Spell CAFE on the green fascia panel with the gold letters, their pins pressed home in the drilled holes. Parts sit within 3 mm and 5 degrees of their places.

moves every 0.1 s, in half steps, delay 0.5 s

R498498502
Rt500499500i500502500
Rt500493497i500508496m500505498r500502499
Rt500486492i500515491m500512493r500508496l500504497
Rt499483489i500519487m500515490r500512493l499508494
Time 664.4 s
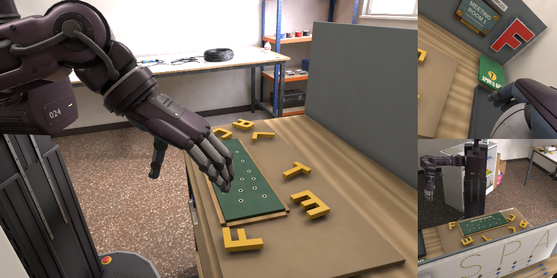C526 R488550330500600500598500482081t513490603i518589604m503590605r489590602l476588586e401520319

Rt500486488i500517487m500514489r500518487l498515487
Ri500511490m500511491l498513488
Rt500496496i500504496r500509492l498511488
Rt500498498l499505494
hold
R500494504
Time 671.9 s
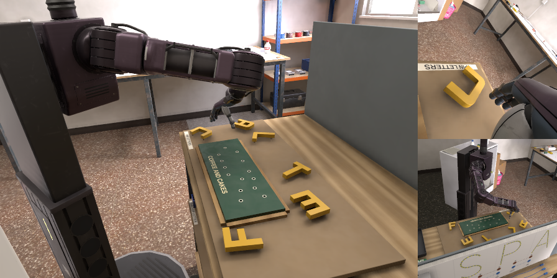C526 R504604493500600500430500571081t512485601i518593602m503594603r489594600l476592583e515537417

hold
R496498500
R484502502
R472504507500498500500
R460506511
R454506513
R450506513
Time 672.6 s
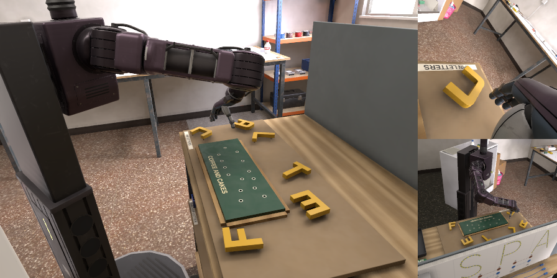C526 R503603493500600500430500571081t512485601i518593602m503594603r489594600l476592583e515537417

R450508513
R450508513500498500500
R450508513
R460506511
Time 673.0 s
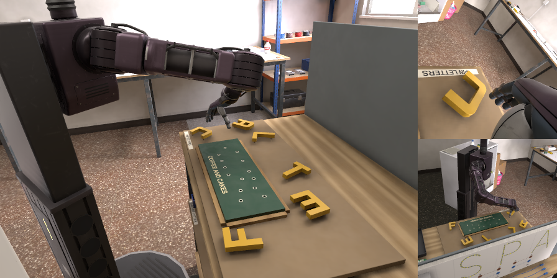C526 R497604495500600500429500571081t512485601i518593602m503594603r489594600l476592583e515538419

R470504509e500496514
R482500504
hold
hold
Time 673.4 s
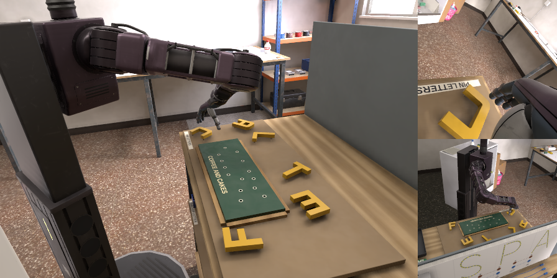C526 R488606498500600500429500570081t512485601i518593602m503594603r489594600l476592583e515539422

hold
R492506500
R486510500
R486514500
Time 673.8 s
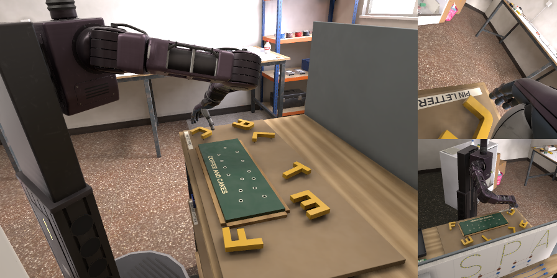C526 R484607499500600500429500570081t512485601i518593602m503594603r489594600l476592583e515539424

R492514500
R496516500
R498518500
R498518500
R498516500
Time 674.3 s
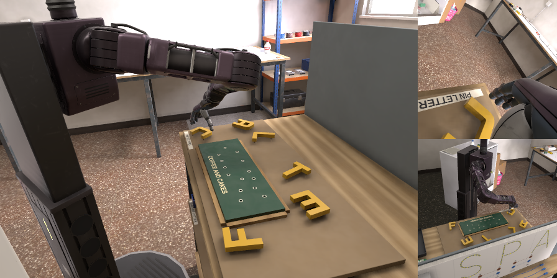C526 R483608499500600500429500570081t512485601i518593602m503594603r489594600l476592583e515540425

R498510500
hold
hold
hold
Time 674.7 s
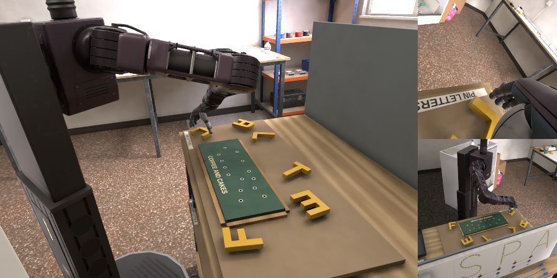C526 R482611499500600500429500570081t512485601i518593602m503594603r489594600l476592583e514542426

R498502500t500511504i500489504m500488502r500488502l500488507
R498506500t500512504i500488504
Rt500511503i500489503m500489502
Rt500504500i500489500m500487500r500487501l501490503
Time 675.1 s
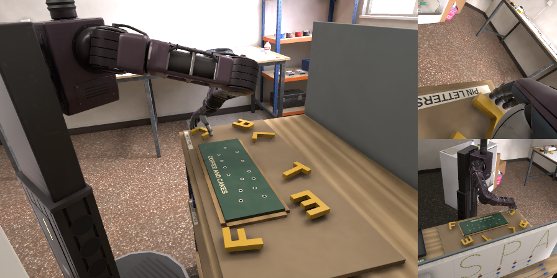C526 R482613499500600500429500570081t512485601i518593602m503594603r489594600l476592583e514542426

Rt500503501i500496501m500498500r500495500l501499501
R498498500t500515503i500494502m500498500r500498500
R498482498t500527503i500493502m500499500r500499500
R500464494500496498500i500491501m500497500
R510450482500486498500t500527503i500484500m500490500l500497501
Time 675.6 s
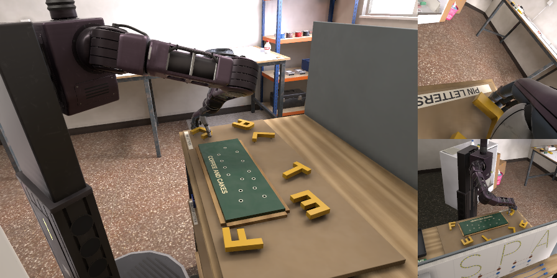C526 R482614499500600500429500570078t512493604i518583605m503583605r489583602l476580590e514543426

R521446464500472500500t499524503i499482501m500489500r501496501
R535450439500456500500
R546456419500442500500i500485501
R554472407500432500500e503478454
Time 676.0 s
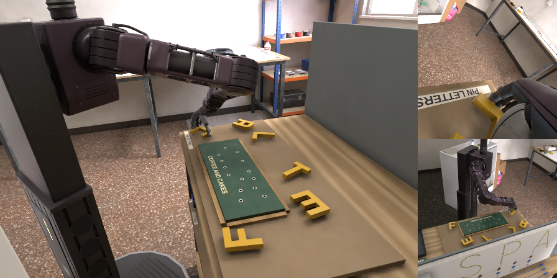C526 R482612499500600500428500570076t513494604i518583606m503583605r489582602l477579590e514542426

R558486401498428500500
R558504403498428500500m500491500r501498500
R554518407498434500500e500488480
R546530419498442500500e502484494
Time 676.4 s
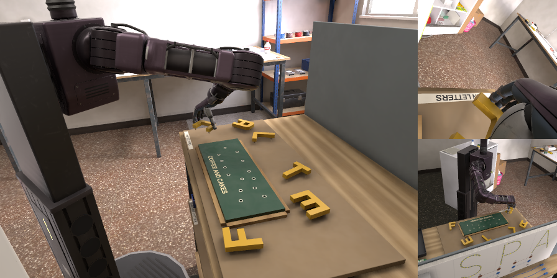C526 R489601488501600500412500548076t513493604i517581605m503582605r489582602l477576591e516537417

R537534435498454500500e504480506
R525534458498468498500e502490508
R514526476498482498500e502494510
R506514488
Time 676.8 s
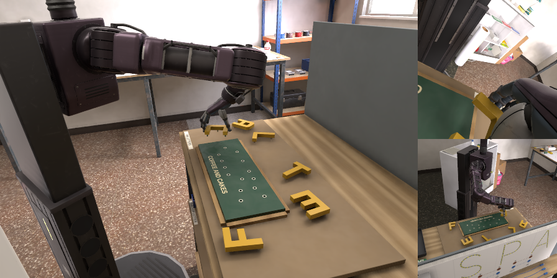C526 R499601471500600501400500508076t512493604i518581605m503582605r489582602l477576591e516535411

R500504496500496500500
hold
hold
hold
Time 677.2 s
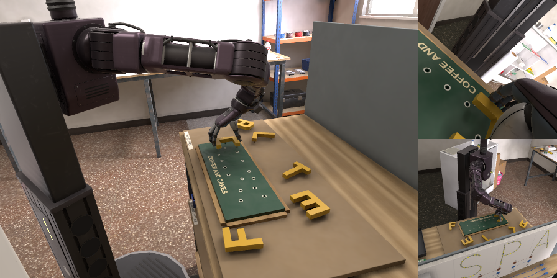C526 R506607460500600501402500480076t512493604i518582605m503582605r490582602l477576591e516532411

R494500502500502498500
R490502500
R488502500498502500500e500496502
R492502500e502488508
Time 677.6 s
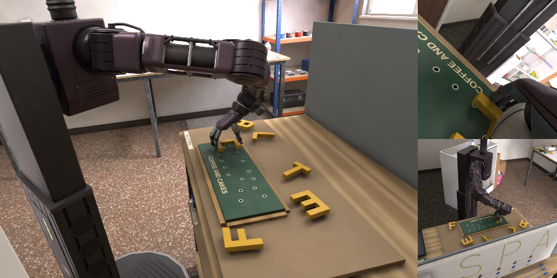C526 R506608459500600500403500478076t512493604i518582605m503582605r490582602l477576591e516531412

R496504502500502500500
R498506500
R498506500
R498508498
R498508500
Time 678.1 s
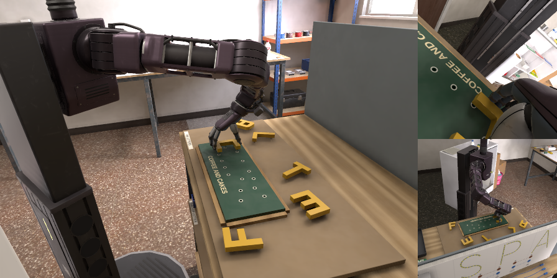C526 R505608459500600500402500479076t512493604i518582605m503582605r490582602l477576591e516531412

R498508500
R498506500
hold
hold
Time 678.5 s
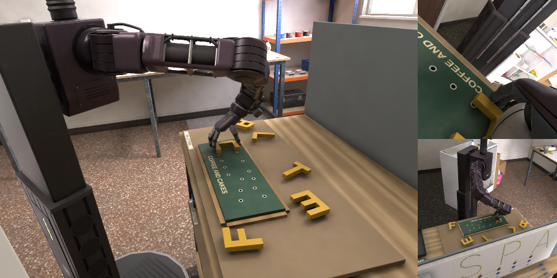C526 R505610459500600500402500480076t512493604i518582605m503582605r490582602l477576591e516531413

R498504500t500534502i499482501m500489500r501496500
R498510500t502553496i499472499m500484499r501494501
R498514502t503561491i499467497m500481498r501492501
R498518500t503561490
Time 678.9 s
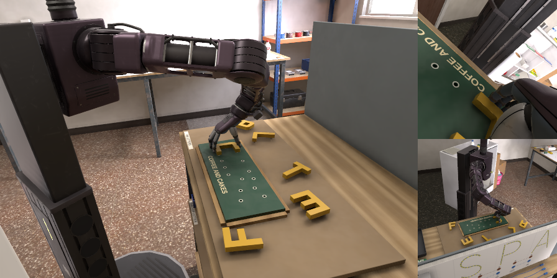C526 R505611459500600500402500480077t512493604i518582605m503582605r490582602l477576591e516531413

R498522500i499466497
R498524500t503560490r500492501
R498524500m500480499
hold
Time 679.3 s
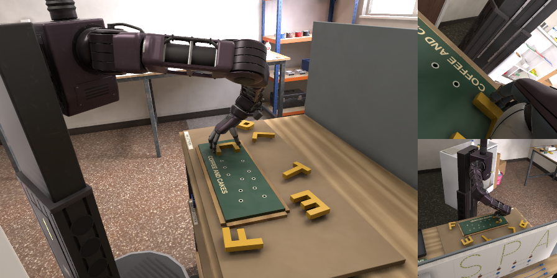C526 R505612459501600500402501480075t513494605i518582605m503582605r490582602l477576591e516532413

hold
R498526500r502493500
R498528500
hold
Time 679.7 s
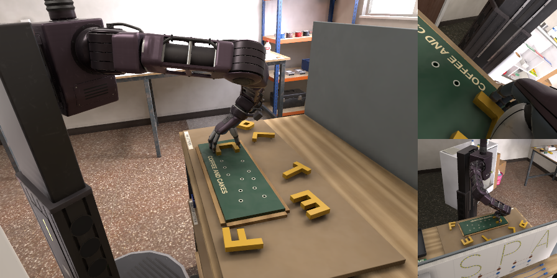C526 R505612459500600501402500480075t513495605i518582605m504582604r489582602l477576591e516532414

Rr501493499
hold
hold
R498530500r502492500
R498532500
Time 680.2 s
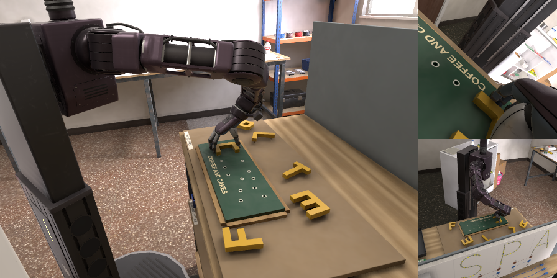C526 R505612459500600501402500480075t513495605i518582605m504582604r488575602l477576591e516532414

hold
hold
R498534500
hold
hold
R500522500
R498508500
R498500500
R498494500
R498494500
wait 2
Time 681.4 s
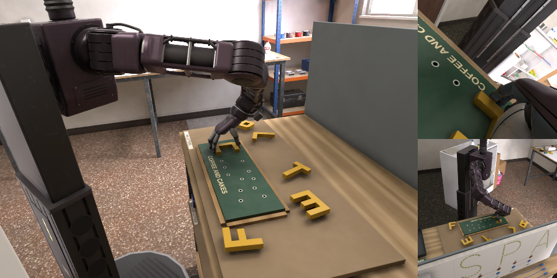C526 R505612459500600500402500480074t513495605i518582605m504582604r488575602l477576591e516532413

hold
hold
hold
hold
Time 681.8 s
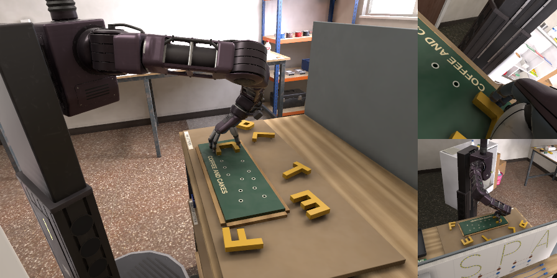C526 R505611459500600500402500479074t513495605i518582605m504582605r488575603l477576591e516532413

hold
R498502500
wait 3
Rt502546497i499474500m500485500r501494500
Rt500516502i500491501m500495500r500498500
Rt500499500i500501500m500501500r500501500l500501500
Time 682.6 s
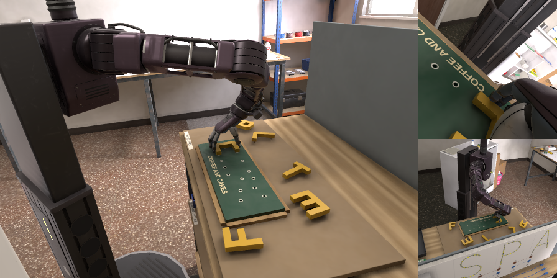C526 R505611459500600500402500480074t513495605i518582605m504582605r488575603l477576591e516532413

Rt500497499i500503500m500503500r500503500l500503499
Rt500496499i500505500m500505500r500505500l500505498
Rt500495498i500507499m500507500r501513499l500510495
Rr502514499
Rt499499499i499501499m500502500r503513498l499508496
Rr501505499
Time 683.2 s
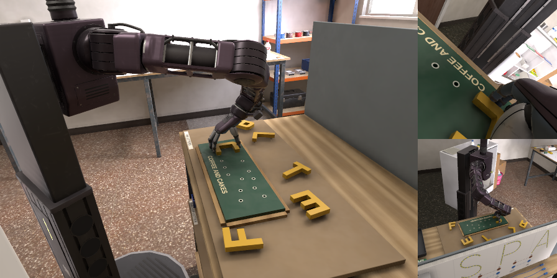C526 R505611459500600500402500480079t513492604i518584605m504584605r488576603l477577591e516532413

R498496500r500500501
Rr499498501
R498496502t500500501
Ri501504498
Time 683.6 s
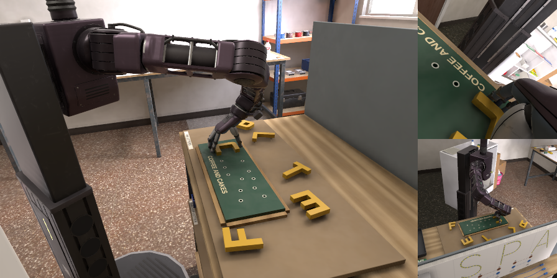C526 R505611459500600500402500480081t513488602i518590604m504591605r489590602l477586587e516532413

hold
hold
Rt500504501i500496500m499495500r500494500l500496502
Ri500495500
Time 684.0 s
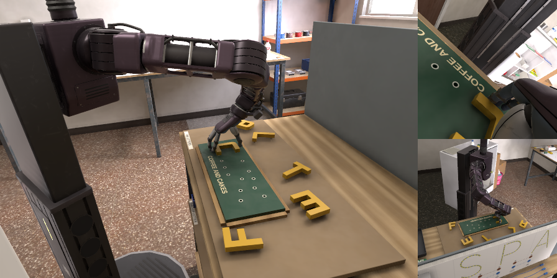C526 R505611459500600500402500480081t512489602i517587605m504590605r489591602l476588586e516532413

Ri500499500m500495500l500498501
Rt500506501i500502499m500494500r500496500
R500500500t500503501m500494500r500495500l500502499
Rt500503501m500494501l500501500
Rt500511502i500497501m500497501r500497500l500504498
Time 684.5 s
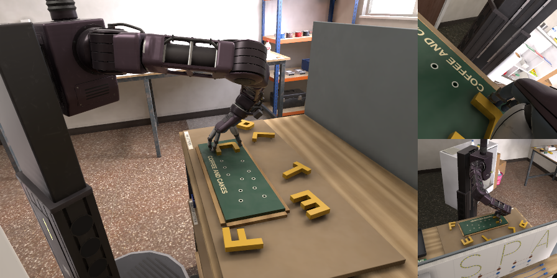C526 R505611459500600500402500480081t512491603i518586605m503588605r489588602l476586587e516532413

Rt501531502i500488503m500493501l500502499
Rt502547497i499479503m500488500r501495501l500499501
Rt503551494i499476502m500485499r501493501
Rt503549494
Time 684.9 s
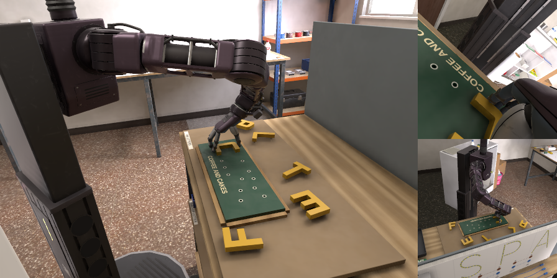C526 R505611459500600500402500480079t512492604i518585605m503583605r489582602l476586587e516532413

Ri499475502m500484499
Rm500483499
Rt502547493r501497500
hold
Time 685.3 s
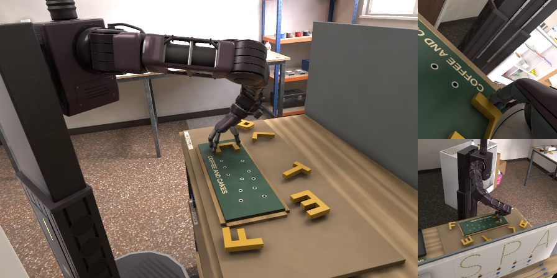C526 R505610459500600500402500480075t513496605i518584606m503583605r489581602l476586587e516532413

hold
R496506498t503556488i499469501m500480498r501496500
R496512500t503558487i499468501m500479498
R496518500i499467501
R496524498i499468501r501500500
R496528498t504560486i499470501m500482499r501499500
R498532498r501501500
Rr501499500
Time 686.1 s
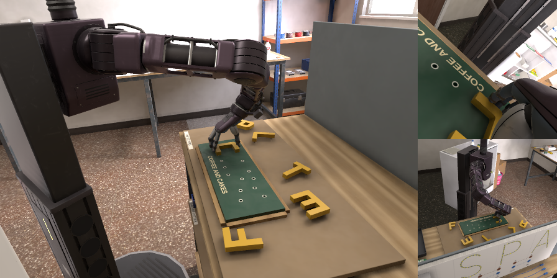C526 R505611459501600500402501480074t513497605i518584606m503584605r489577603l476586587e516532413

R496528498
R496516498r501497500e500500508
R496504498
R496498498r501499500
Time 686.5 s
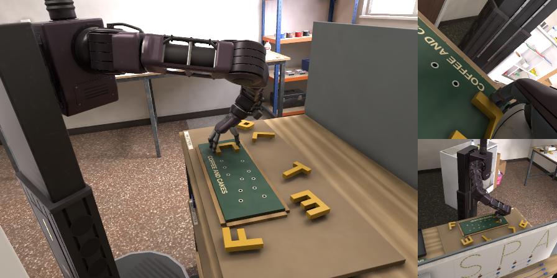C526 R505611459501600501402501480074t512496605i518584606m503583605r489577603l476586587e516532413

R496492498
hold
Rm501481499r501497500
R494494500
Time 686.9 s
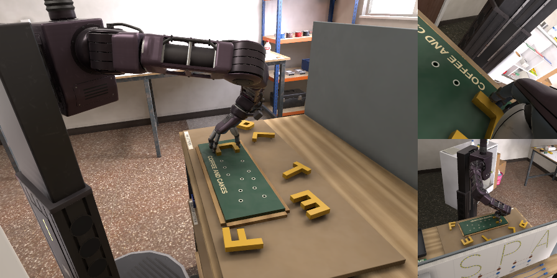C526 R505611459501600501402501480074t512497605i518584606m503584604r489577603l476586587e516531413

hold
hold
R494496498500498502500t501532499i499484502m500490500r501499500
R494498498t501500500i500499500m500499500r500501500
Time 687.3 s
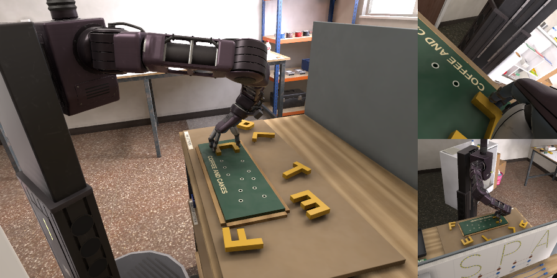C526 R505611459501600500402501480074t512497605i518584606m504584605r488577603l476586587e516531413

Rt500498500i500502500m500502500r500502500l500502498
R496496500500500502500t500497500i500504499m500504500r500505500l500504497
R498480500t500496499i500506498m500507500r501511500l500506496
R498464500500504502500t500495499i500504499m500505500r501513499l500502499
R498450500500514500500r502512498l500499501
R498448500500526500500r501505499
R498460500500544500500r500500499
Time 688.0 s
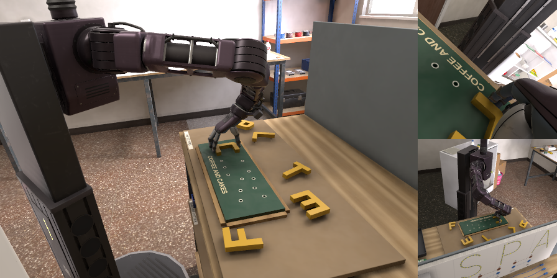C526 R505611459500600500402500479080t512493604i518586605m503585605r488578603l476586586e516531413

R498476500500558500500r500498500
R498490500500568500500
R498496500500572500500e487492444
R498498500500574500500
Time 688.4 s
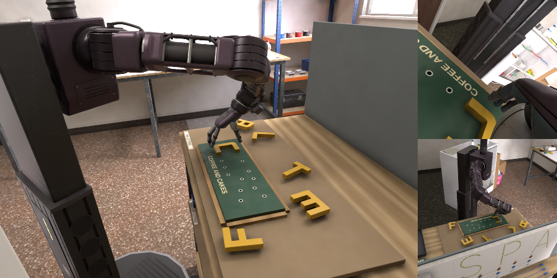C526 R505604459499600500401499485081t512488603i518590604m503591605r489592602l476589585e516528409

R498498502500572500500
R500500510500572500500
R506500524500572500500
R513500544500572500500
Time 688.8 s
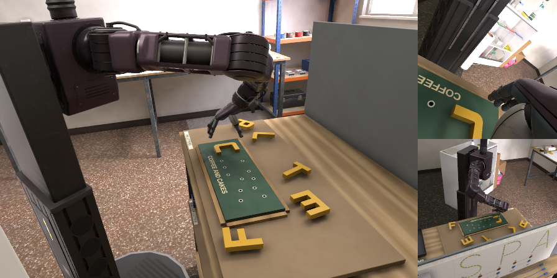C526 R505600459500600500403500524081t512488603i518591604m503591605r490591601l476588585e514526398

R519500562500572500500
R526500582500574500500e517490542
R532500593500574500500
R532498597500572500500e519498568
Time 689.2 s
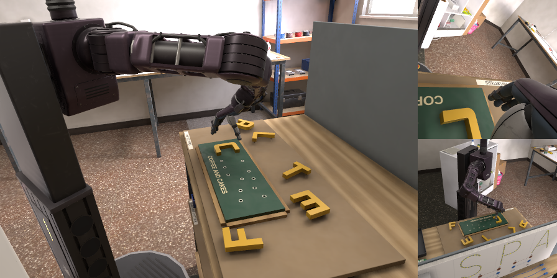C526 R505599460500600500427500568081t512488603i518591604m503591605r490591601l476588585e511526389

R532498597500570500500e515520566
R532500597500572500500
R534500597500572498500
R534506597500572498500
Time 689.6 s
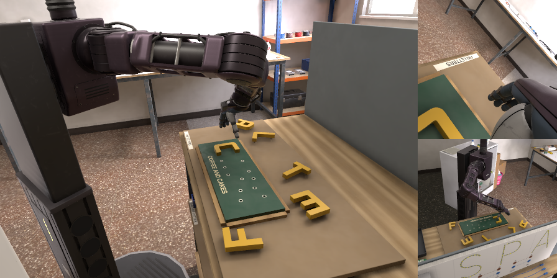C526 R510600473499600500468500595081t512488603i518591604m503591605r490591601l476588585e514524396

R532516593500568498500
R528528579500560498500
R521534564500548496500
R515532542500534496500
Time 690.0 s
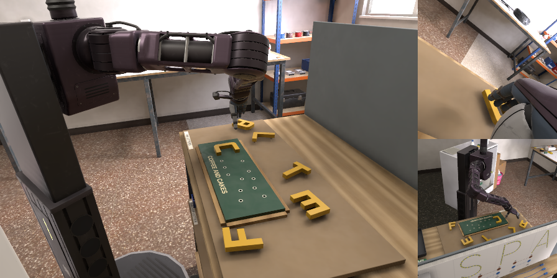C526 R517600491498600500515501599081t512488603i518591604m503591605r490591601l476588585e516529410

R508526524500520498500
R504516510500510498500
hold
hold
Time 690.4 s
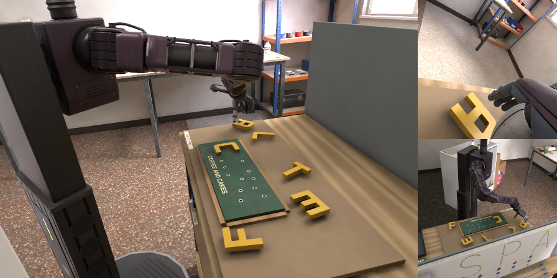C526 R522603507498600500551501586081t512488603i518591604m503591605r490591601l476588585e516534423

hold
hold
hold
R500502500t500505502i500495502m500495501r500496501l501494503
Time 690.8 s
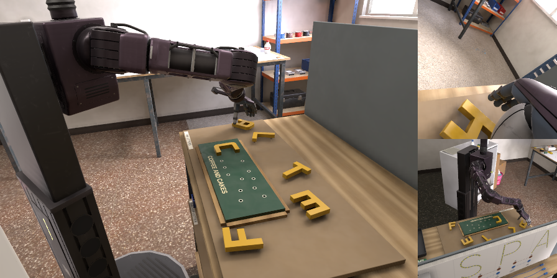C526 R525608513499600500565500576081t512488603i518591604m503591605r490591601l476588585e514540432

R504506500498502500500
R504512500m500495500r500494501
R500514500i500495501m500496500r500495500
R498516500t500505500m500496499r500496500e498504504
R498514500t500504500i500497500m500497500r500497500l500503499e498504504
R498508500t500505501i500501500m500499500l500507496e500500502
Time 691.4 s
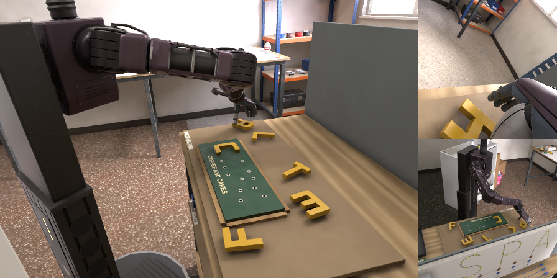C526 R525609513499600500565500576081t512491604i518587605m503587606r490588602l477584588e514540432

Rt500512501i500495500m500496500l500506497
Rt500499500i500499499m500499500l500496502
Rt500497499
Rt500494499i500503499
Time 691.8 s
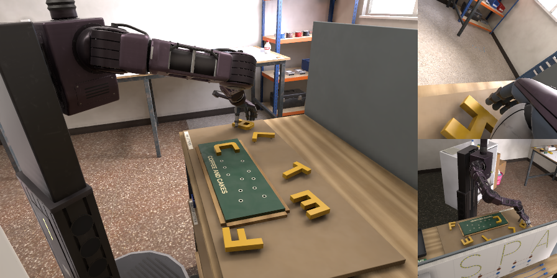C526 R526612513499600499566501576073t513496605i518582606m503583605r490583602l477583588e513541433

Rm500501500
hold
R498498498
hold
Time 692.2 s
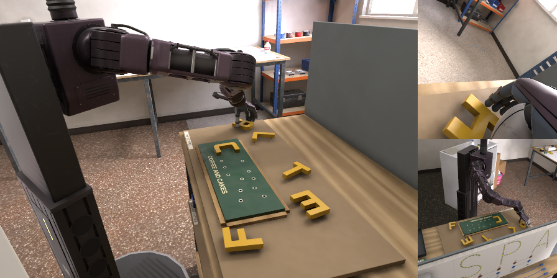C526 R526612513499600499566501575066t512501605i518579606m504580605r490582602l477585587e513541433

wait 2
R498502500500500498500t500512500i500487500m500488500r500489500l500493503
R498504500502500498500
Rt500511500i500488500m500488500r500489500l500492502
Rt500506500i500491500m500488500r500489500l500489501
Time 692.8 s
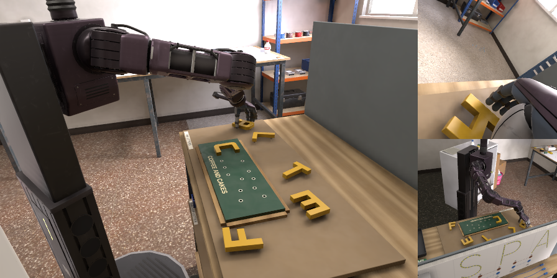C526 R526612513499600499566501575072t512497605i518582605m504582605r490582602l477582589e513541433

Rt500505500i500498500m500499500r500495500l500493500
R496498500t501516499i500495500m500499499r500499500
R496482498t501528497i500492499m500499499r500499499
R496464494500498498500t501527496i500489499m500496499
R494450478500492498500t500526496i500486499m500492499r500497499l500498500
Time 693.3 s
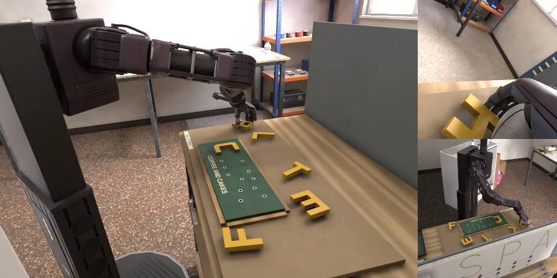C526 R526613513500600500566500576053t512505605i518571605m504571605r490571602l477574592e513541433

R487446460500484500500
R483450434500476500500t499524496i500485498
R478458414500468500500
R474474400498464500500
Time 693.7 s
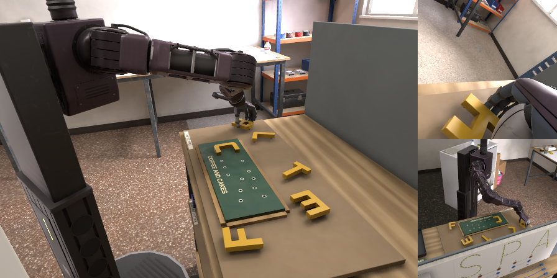C526 R526611513500600500566500575051t514507605i518571605m503571605r489571602l477568592e513541433

R474488396498462500500e492470392
R472498395500460502500e484472392
R474500392500460502500e476474392
R472502391498460500500e470478399
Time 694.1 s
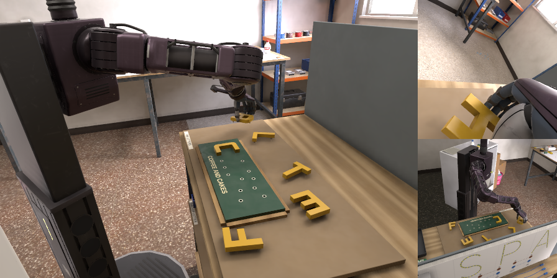C526 R523601501501600501553499585051t513507605i518570605m503571605r489571602l477566592e516534417

R474500390498460500500
R472500395500460500500
R474502392500460502500
R474508396500462500500
